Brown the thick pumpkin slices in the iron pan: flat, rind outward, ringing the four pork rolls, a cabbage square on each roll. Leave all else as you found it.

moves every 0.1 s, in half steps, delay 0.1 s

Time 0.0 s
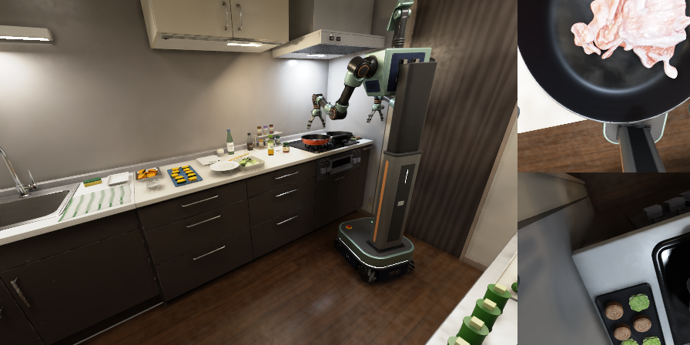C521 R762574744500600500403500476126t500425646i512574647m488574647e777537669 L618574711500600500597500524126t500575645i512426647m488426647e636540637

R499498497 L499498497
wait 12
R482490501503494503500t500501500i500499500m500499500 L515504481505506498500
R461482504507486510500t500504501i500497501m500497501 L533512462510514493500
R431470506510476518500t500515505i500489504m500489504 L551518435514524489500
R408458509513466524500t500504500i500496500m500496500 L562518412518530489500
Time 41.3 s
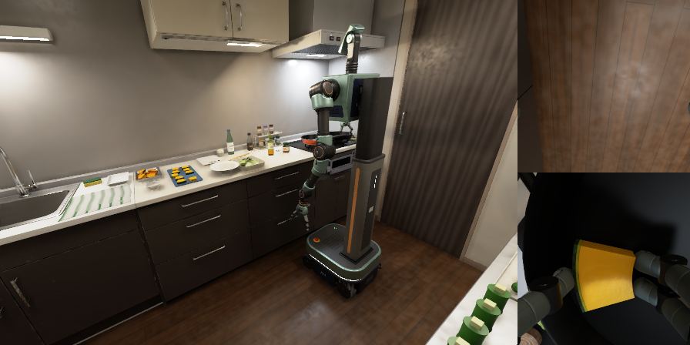C521 R705606758519598497403519517043t500470645i512530646m488530646e706548681 L554712556487599502555510417126t500575645i512426647m488426647e583580535

Rt500498500i500503500m500503500
hold
R499496497499500497500
R502494496498500490500i500502500m500502500
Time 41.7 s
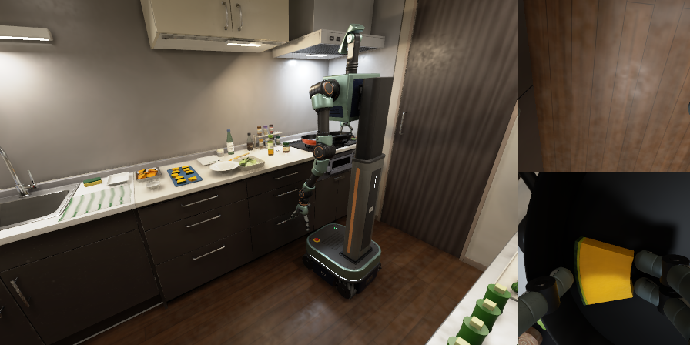C521 R705606758519598497403519517047t500468645i512531646m488532646e706548681 L554712556487599503555510417126t500575645i512426647m488426647e583580535

R503490497498500481500i500501500m500501500
R504492495497500483500t500504500i500497500m500497500
R503494497499500488500t500505499i500496500m500496500
R506496496t500506499i500495500m500495500
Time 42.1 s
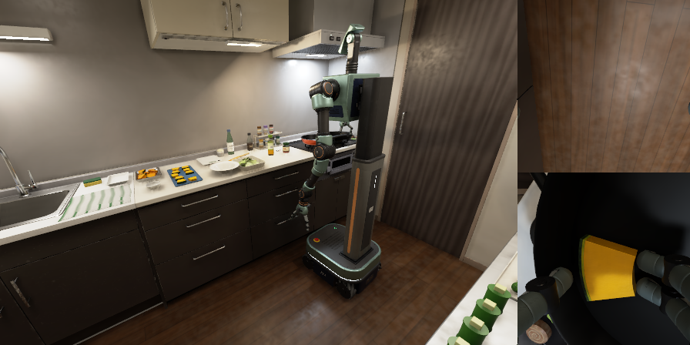C521 R705605758529596495406529516047t500468645i512532646m488533646e702549683 L554712556487599502555509417126t500575645i512426647m488426647e583580535

R507498494t500503500i500495500m500495500
R506500496t500500501i500499500m500499500
Rt500503500i500497500m500497500
R501498498t500500501i500499500m500499500
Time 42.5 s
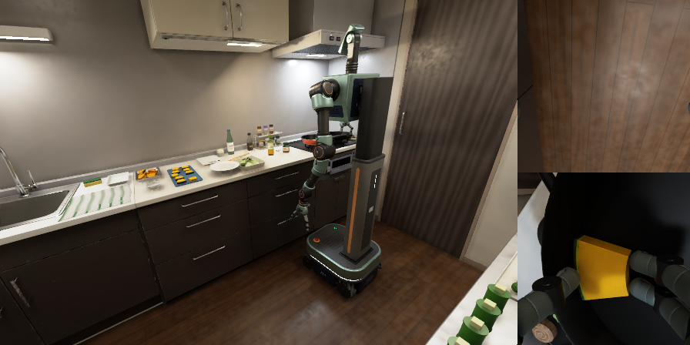C521 R707606758531595495406531516038t500473645i512527646m488527646e703549682 L554712556486599503555510417126t500575645i512426647m488426647e583580535

Rt500504499i500497499m500497499
Rt500499500i500499500m500499500
hold
hold
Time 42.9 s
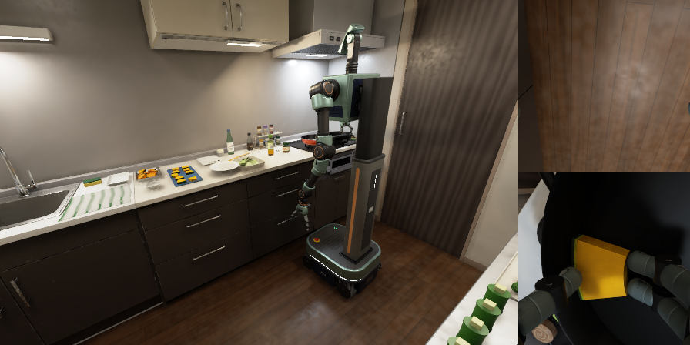C521 R707606758531595495406531516034t500475645i512526646m488526646e702549682 L554712556487599502555509417126t500575645i512426647m488426647e583580535

hold
hold
hold
hold
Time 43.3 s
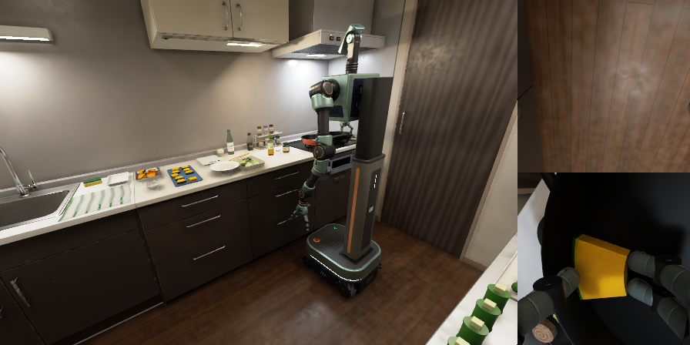C521 R707606758531595495406531516036t500473645i512526646m488526646e703549682 L554712556487599502555510417126t500575645i512426647m488426647e583580535

R497490497
R495478498
R495462498
R496448498499498502500t500497500i500503500m500503500
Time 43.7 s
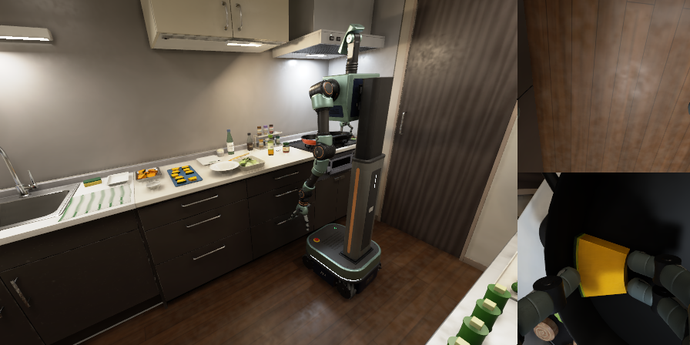C521 R707604758531595495407531517035t500473645i512526646m488526646e703548682 L554712556486599502555510417126t500575645i512426647m488426647e583580535

R500440500500490515500
R499434502500480529500t500496500i500504500m500504500
R481426494499462535500t500495500i500505500m500504500
R456416486499444535500m500504500
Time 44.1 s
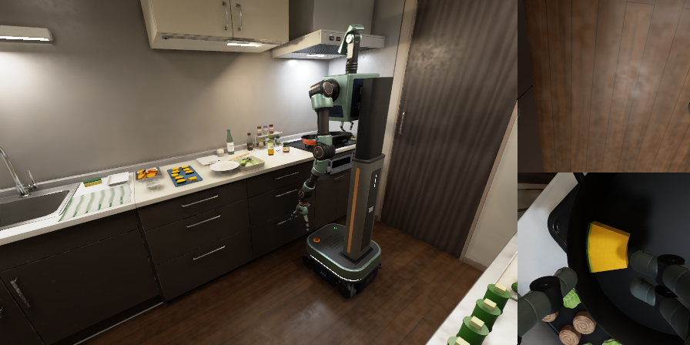C521 R706592758521598497403521509041t500470645i512528646m488529646e710543683 L554712556487599502555509417126t500575645i512426647m488426647e583580535

R430432475497434527500t500496500i500505500m500505500
R417456469497434516500i500503500
R430478475499450508500
R453488483498468504500
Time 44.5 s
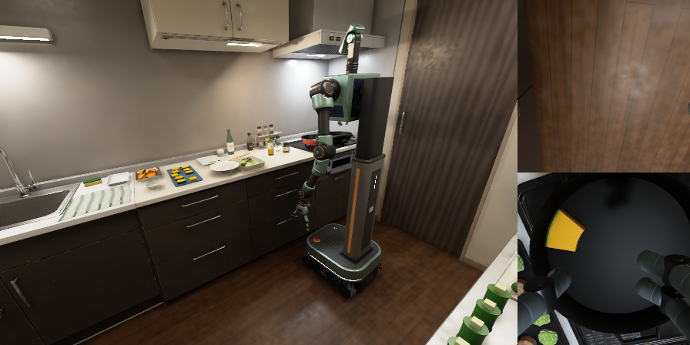C521 R692578754502600500407502464051t500466645i512533646m488533646e717539682 L554712556486599503555510417126t500575645i512426647m488426647e583580535

R478494490499484502500
R494498495
hold
hold
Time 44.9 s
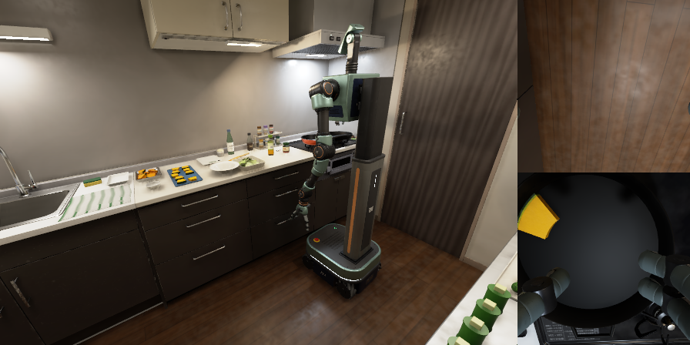C521 R686577752501600500414500450052t500465645i512534646m488534646e715540682 L554712556487599502555509417126t500575645i512426647m488426647e583580535

hold
hold
R499498497
R497498497
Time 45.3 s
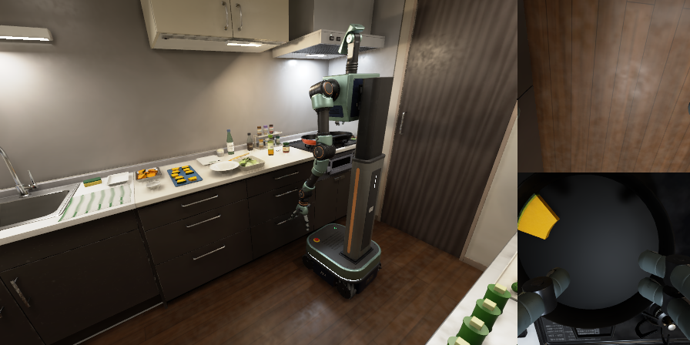C521 R686577752500600500413500450052t500465645i512534646m488534646e715541682 L554712556487599502555510417126t500575645i512426647m488426647e583580535

hold
hold
hold
hold
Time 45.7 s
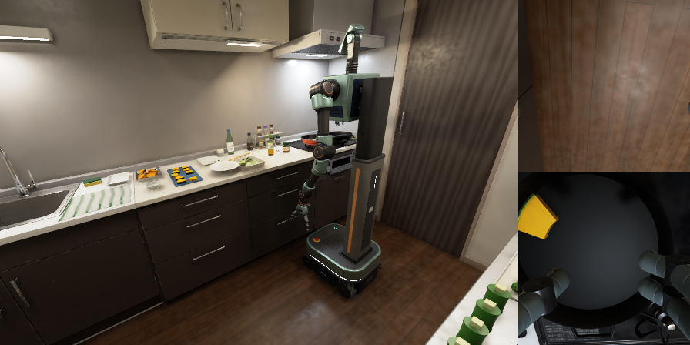C521 R685577752500600500413500450052t500465645i512534646m488534646e714541682 L554712556487599502555510417126t500575645i512426647m488426647e583580535

B501501501
B503505506
B506511513
B509518520
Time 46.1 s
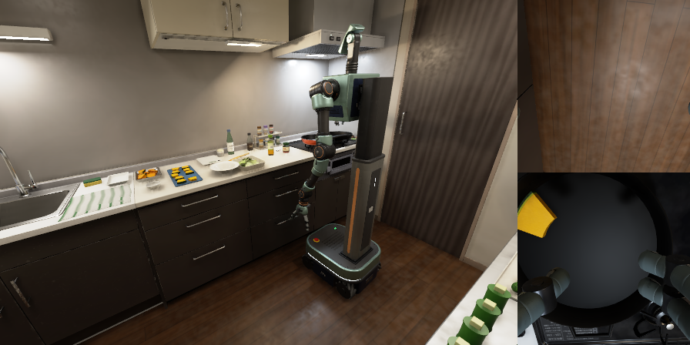C521 R684577753500600500414500450052t500465645i512534646m488534646e713541682 L554712556486599502555510417126t500575645i512426647m488426647e582580535

B512524526
B514530533
B517535540
B519541546
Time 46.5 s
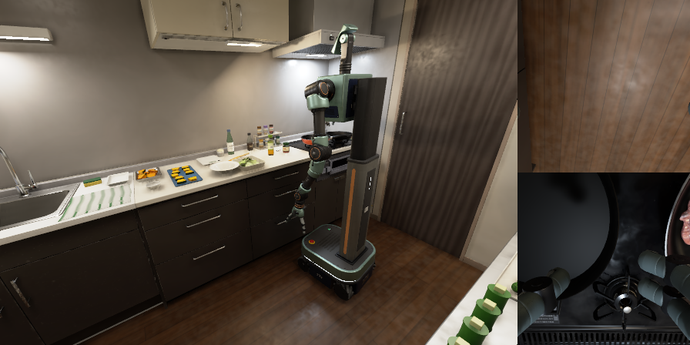C521 R658577753500600500418500443052t500465645i512534646m488534646e693541686 L544712547486599501561510422126t500575645i512426647m488426647e575580529

B522546551
B523549555
B525553560
B525556563
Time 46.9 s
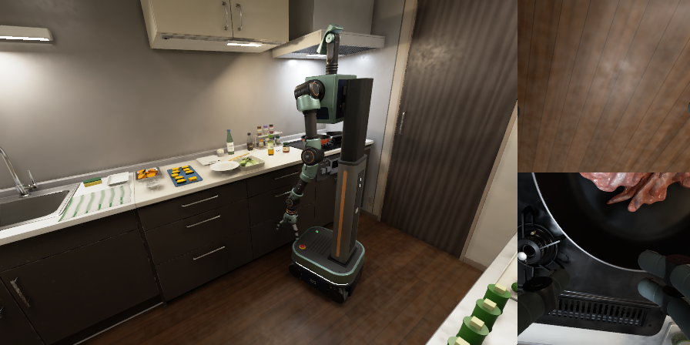C521 R609577750500600500428500431052t500465645i512534646m488534646e653541688 L528712528486599499573510432126t500575645i512426647m488426647e561580515

B527559566
B528563569
B528563570
R502496496 B529565573
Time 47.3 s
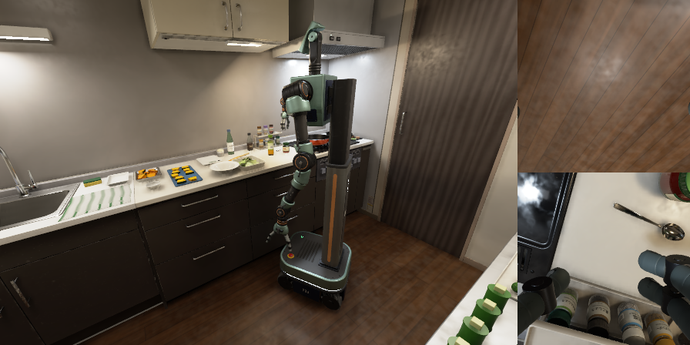C521 R546577734501600500443500418052t500465645i512534646m488534646e603541683 L511712501487599496585509448126t500575645i512426647m488426647e546580494

B529564571
B529565572
B528564572
B528562570
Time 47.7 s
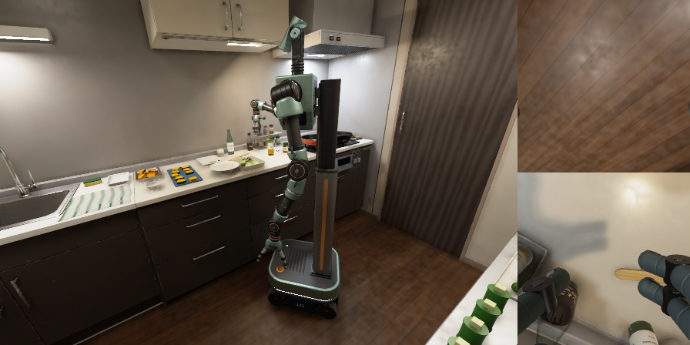C521 R482577702501600500463500407052t500465645i512534646m488534646e549541664 L500712466488599494594509468126t500575645i512426647m488426647e536580468

B528561568
B526557563
B525555562
B523551557
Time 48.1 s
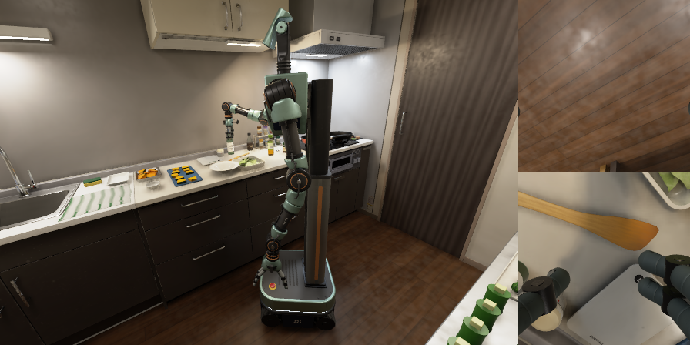C521 R430577660501600500483500402052t500465645i512534646m488534646e503541637 L497712433490599491599509488126t500575645i512426647m488426647e531580442

B521546551
B519540546
B517534540
B515530535
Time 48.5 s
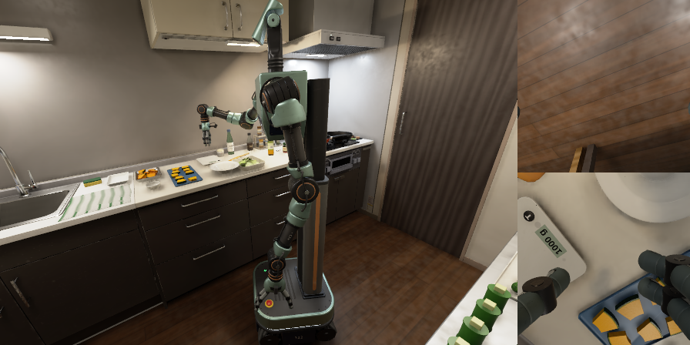C521 R397577619501600501499501400052t500465645i512534646m488534646e473541610 L499713407491599490599509505126t500575645i512426647m488426647e532580422

B513525528
B510519521
B506512514
B503506507
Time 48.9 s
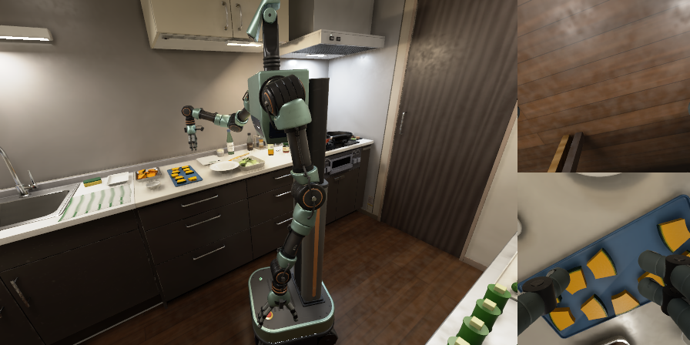C521 R381577596501600501508501400052t500465645i512534646m488534646e458541592 L502713393492599489599509513126t500575645i512426647m488426647e533580411

hold
hold
hold
hold
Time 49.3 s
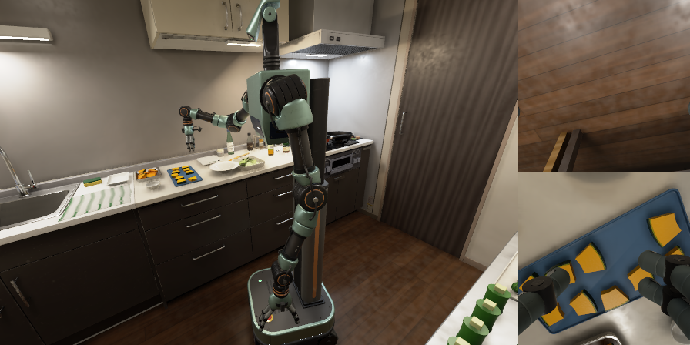C521 R380577593501600500509500400052t500465645i512534646m488534646e456541590 L503712392492599489598510515126t500575645i512426647m488426647e534580409

hold
hold
hold
hold
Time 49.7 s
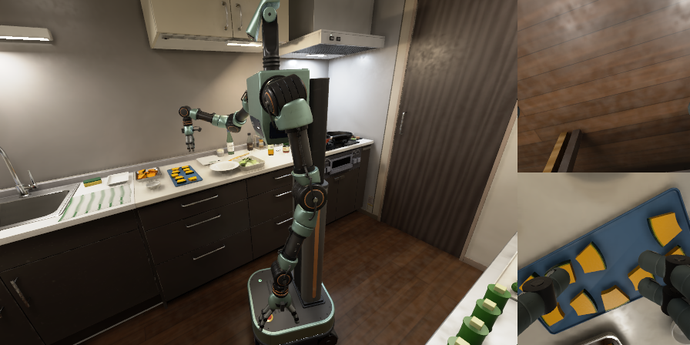C521 R379577593501600500509500400052t500465645i512534646m488534646e456541590 L502712392492599489598509515126t500575645i512426647m488426647e534580409

hold
hold
hold
R502506477500488500500
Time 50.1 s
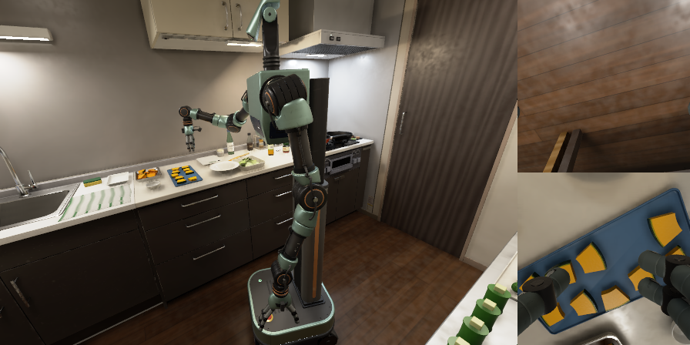C521 R380577593501600500509500400052t500465645i512534646m488534646e456541590 L502712392492599489598510515126t500575645i512426647m488426647e534580409

R503518451499474502500
R505540421498458504500
R505562401498448504500
R508586405499450502500
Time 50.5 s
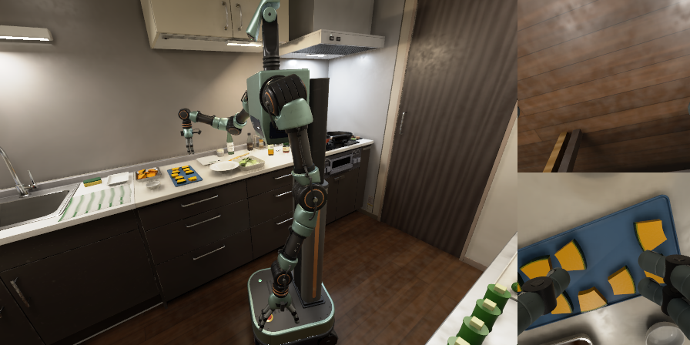C521 R380582583499600500527500404052t500465645i512534646m488534646e456546587 L502712392492599489598510515126t500575645i512426647m488426647e534580409

R508598425500460500500
R507584455501476498500
R506558481503490499500
R504528495
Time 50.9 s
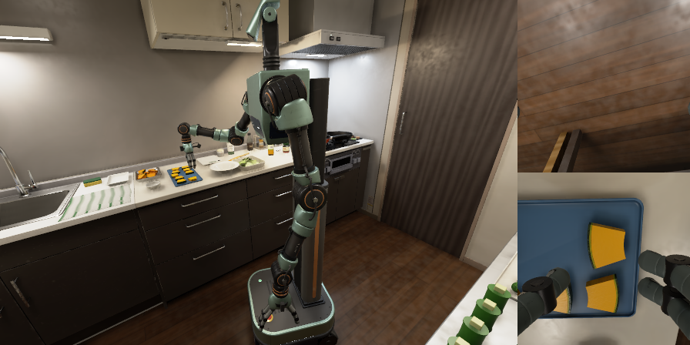C521 R381602567500600499554500416052t500465645i512534646m488534646e459559575 L502712392492599489598509515126t500575645i512426647m488426647e534580409

R503508499500500500500
hold
hold
R503496499
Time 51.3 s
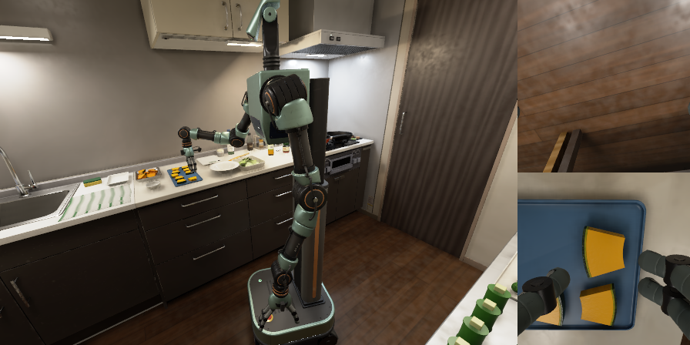C521 R381606567500600500555500417052t500465645i512534646m488534646e459561573 L503712392492599489598510515126t500575645i512426647m488426647e534580409

hold
hold
hold
R501516498
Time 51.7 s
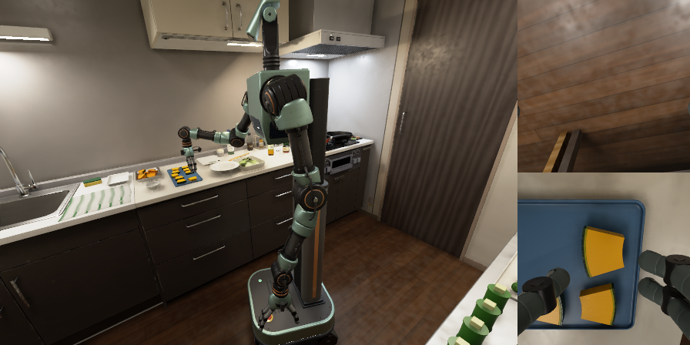C521 R381606567500600500555500417052t500465645i512534646m488534646e459561573 L503712392492599489598510515126t500575645i512426647m488426647e534580409

R499534497
R502544496
R502546496
R501540498
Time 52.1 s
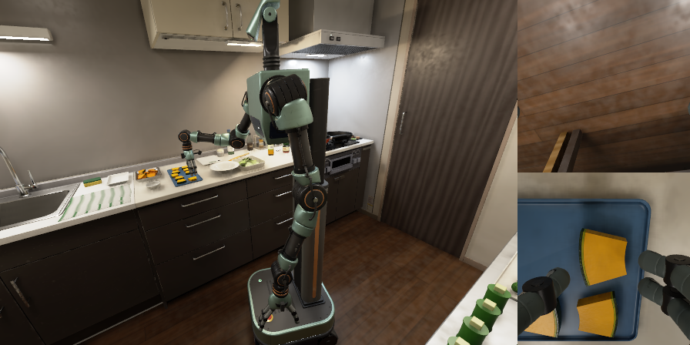C521 R381612566500600500555500417052t500465645i512534646m488534646e460563571 L502712392492599489598510515126t500575645i512426647m488426647e534580409

R503530499
R503520499
R503510499
hold
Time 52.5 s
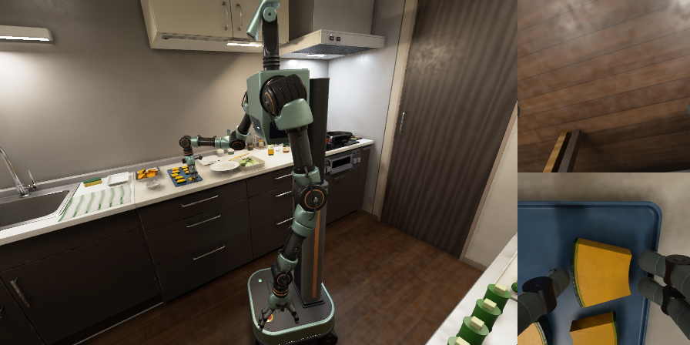C521 R381620566500600500555500417052t500465645i512534646m488534646e460564568 L502712392492599489598510515126t500575645i512426647m488426647e534580409

hold
hold
hold
hold
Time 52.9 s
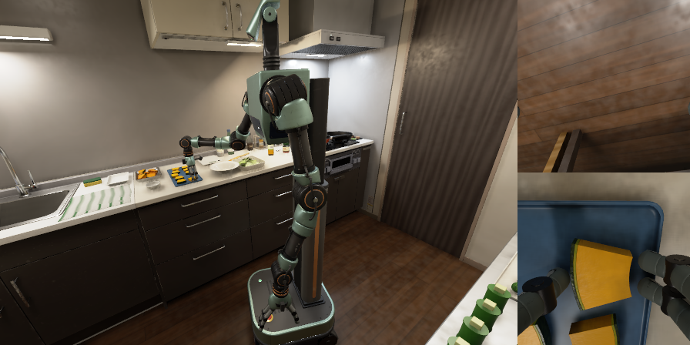C521 R381620566500600500555500417052t500465645i512534646m488534646e460565568 L503712392492599489598510515126t500575645i512426647m488426647e534580409

R502500501500502500500t500504500i500496500m500496500
Rt500505500i500495500m500495500
hold
Rt500505500i500495500m500496500
